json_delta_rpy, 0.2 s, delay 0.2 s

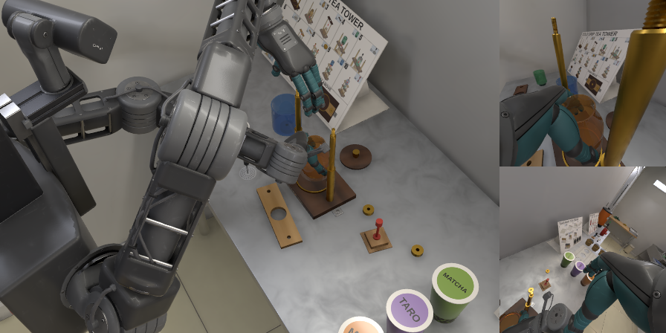R 530 -145 1265, 4 3 -100, -5 -100 -4, 96, tips 15 -12 123, 21 106 124, 4 106 125, -13 107 122. L 648 -92 905, 47 -20 -86, -44 -90 -3, 76, tips 15 -1 124, 20 -91 125, 4 -93 125, -13 -89 122. Base. Camera -23 -696 2010, 38 50 -78, 73 -68 -8

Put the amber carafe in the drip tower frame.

{"left": {"position": {"x": 1.0, "y": 1.6, "z": -9.2}, "rotation": {"roll": 1.2, "pitch": -0.5, "yaw": 3.6}, "grip": 0.64}}
